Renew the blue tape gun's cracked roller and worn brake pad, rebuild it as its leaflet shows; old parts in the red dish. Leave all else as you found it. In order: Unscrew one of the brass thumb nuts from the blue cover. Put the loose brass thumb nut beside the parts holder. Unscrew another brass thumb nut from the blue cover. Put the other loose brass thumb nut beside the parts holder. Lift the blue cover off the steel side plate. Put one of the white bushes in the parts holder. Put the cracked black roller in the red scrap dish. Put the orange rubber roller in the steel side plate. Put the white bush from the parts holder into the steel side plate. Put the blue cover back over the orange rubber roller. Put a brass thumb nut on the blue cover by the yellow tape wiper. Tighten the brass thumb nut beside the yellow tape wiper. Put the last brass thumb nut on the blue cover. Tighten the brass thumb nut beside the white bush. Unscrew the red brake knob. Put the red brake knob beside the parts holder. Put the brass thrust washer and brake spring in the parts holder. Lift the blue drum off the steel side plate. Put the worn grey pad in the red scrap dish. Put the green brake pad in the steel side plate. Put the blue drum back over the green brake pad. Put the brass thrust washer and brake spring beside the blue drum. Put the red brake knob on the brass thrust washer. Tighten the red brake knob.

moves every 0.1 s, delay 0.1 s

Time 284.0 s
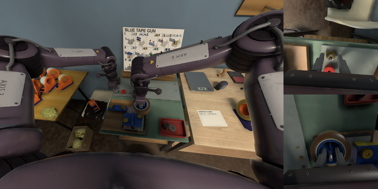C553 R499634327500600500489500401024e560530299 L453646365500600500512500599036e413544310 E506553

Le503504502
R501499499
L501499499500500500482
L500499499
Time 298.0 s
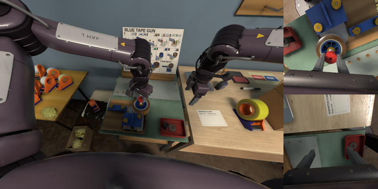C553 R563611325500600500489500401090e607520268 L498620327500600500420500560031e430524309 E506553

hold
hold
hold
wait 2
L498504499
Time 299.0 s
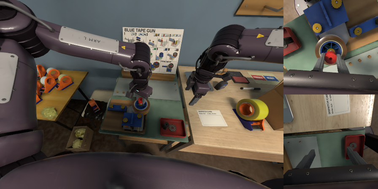C553 R563611325500600500489500401090e607520268 L498623327500600500420500560031e430526310 E506553

hold
hold
L499501499
L499502499500504500500
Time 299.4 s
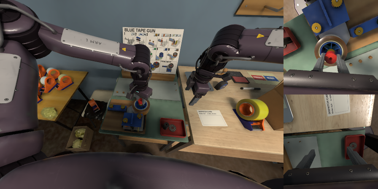C553 R563611325500600500489500401090e607520268 L498624327500600500420500560031e430527310 E506553

L499501499500523500500
L499500499500544500500e506490497
L499500499501553500500
L499500499501555500500e507488495
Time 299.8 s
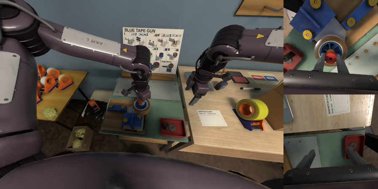C553 R563611325500600500489500401090e607520268 L498625327500600500454500589030e432525310 E506553

L499500499500555500500
L499500499500555500500e509487494
L499500498500555500500
L499500498500555500500
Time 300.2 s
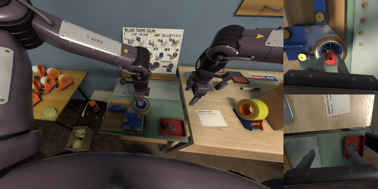C553 R563611325500600500489500401090e607520268 L498625327500600500536500593030e434519307 E506553

L499500498500555500500e510487493
L499500498500555500500
L499500498500555500500e505496497
L499500498500555500500
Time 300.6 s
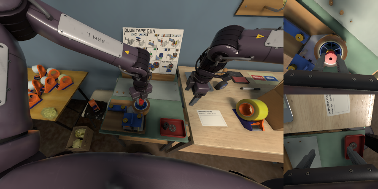C553 R563611325500600500489500401090e607520268 L498625327500600500594500535030e438514303 E506553

L499500498500555500500e502501501
L499500498500555500500e499504503
L499500498500555500500
L499500498500555500500e500502502
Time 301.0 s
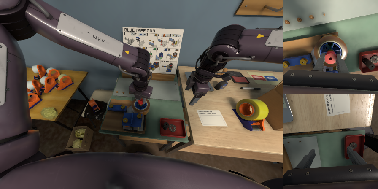C553 R563611325500600500489500401090e607520268 L498625327500600500588500453030e438513303 E506553

L499500498500555500500
L498500498500555500500e500503502
L498500498500555500500e499504503
L498500498500555500500e501502501
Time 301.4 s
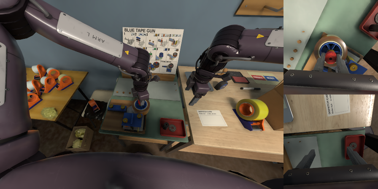C553 R563611325500600500489500401090e606520268 L498625327500600500523500403030e438513303 E506553

L498500499500555500500e502503502
L498500499500555500500
L498500499500555500500e502502502
L499500499500555500500
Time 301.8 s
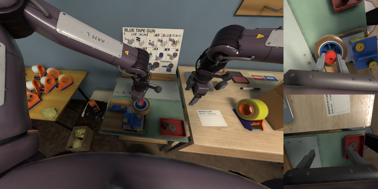C553 R563611325500600500489500401090e606520268 L498625327500600500442500418030e439512302 E506553

L499500499500555500500
L499500499500551500514
L499500499500532500509
hold
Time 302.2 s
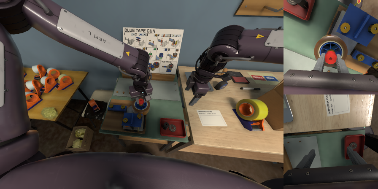C553 R563611325500600500489500401090e607520268 L498625327500600500402500482030e441510301 E506553

hold
hold
hold
L499499499500496500500
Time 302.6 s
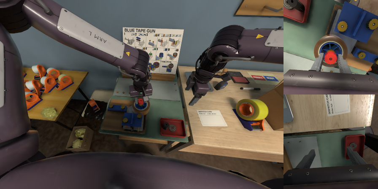C553 R563611325500600500489500401090e607520268 L498625327500600500401500485039e442509300 E506553

L499499499500475500500
L499500499500453500500
L499500499500443500500
L498499499500442500500
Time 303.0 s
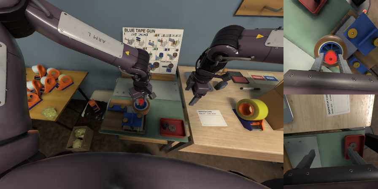C553 R563611325500600500489500401090e606520268 L498626327500600500419500441039e440512302 E506553

L499499499501442500500
L499500499500441500500
L499500499500442500500e494514507
L499499499500442500500
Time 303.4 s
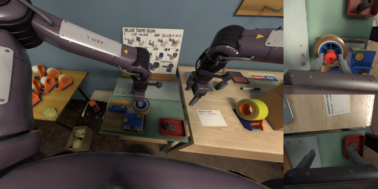C553 R563611325500600500489500401090e607520268 L498626327500600500496500400039e435519307 E506553

L500499499500441500500
L499500499500441500500
L499500499500442500500e497513506
L499499499500442500500
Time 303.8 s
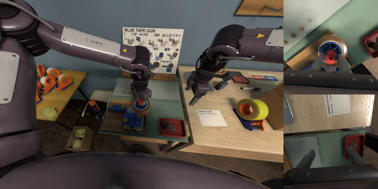C553 R563610325500600500489500401090e607520268 L498625327500600500576500435039e432525309 E506553

L499499499500441500500
L499500499500441500500
L499500499500442500500e501506502
L500499499500442500500e503498500
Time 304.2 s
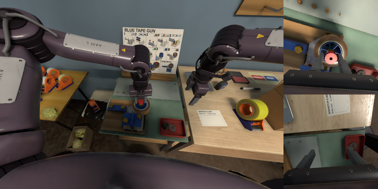C553 R563611325500600500489500401090e607520268 L498625327500600500598500519039e429531312 E506553

L500499498500442500500e502501501
L499500499500442500500e502499500
L499500499500442500500
L499499499500441500500e502501501
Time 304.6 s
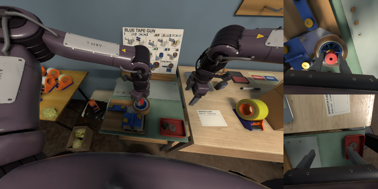C553 R563611325500600500489500401090e607520268 L497625327500600500547500588039e430530311 E506553

L499499499500441500500e502499500
L499499499500442500500e502500500
L499500498499442500500e501502501
L499499499500441500500
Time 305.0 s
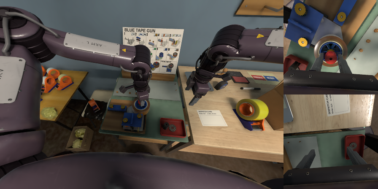C553 R563611325500600500489500401090e607520268 L498625327500600500461500592039e430531312 E506553

L499499499500441500500e499506502
L499500499500446500484e501500500
L499499499500467500500
L500499499500488499500
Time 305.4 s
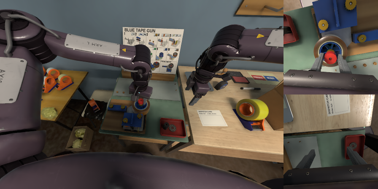C553 R563611325500600500489500401090e607520268 L498625327499600500406499534039e430532312 E506553

hold
L499500499
hold
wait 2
L499500499500525500500e504493498
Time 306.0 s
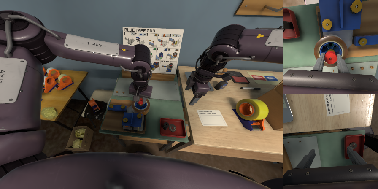C553 R563611325500600500489500401090e607520268 L498625327500600500404500529032e429532312 E506553

L499500499500550500500
L499500499500558500500
L499500499500559500500e506487496
L499500499500559500500
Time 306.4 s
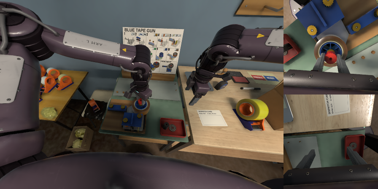C553 R563610325500600500489500401090e607520268 L498625327500600500438500578032e431528311 E506553

L499500499500558500500e507487495
L499500499500558500500
L499500499500558500500e508487494
L499500499500558500500
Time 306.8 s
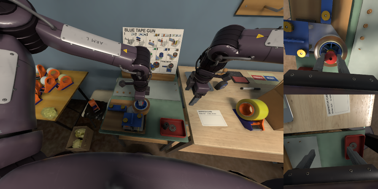C553 R563611325500600500489500401090e607520268 L498625327500600500522500597032e433522308 E506553

L499500498500559500500
L499500498500559500500e510486493
L499500498500559500500
L499500498500559500500
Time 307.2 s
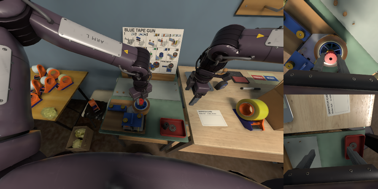C553 R563611325500600500489500401090e607520268 L498625327500600500590500543032e437516305 E506553

L499500498500558500500e506495497
L499500498500558500500e501501501
L499500498500558500500
L499499498500558500500e501502501
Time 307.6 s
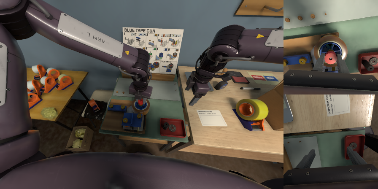C553 R563611325500600500489500401090e606520268 L498625327500600500590500456032e439513303 E506553

L499499498500559500500e498505504
L498499498500559500500e501502501
L498499498500558500500e501501501
L498499499500558500500e503500500
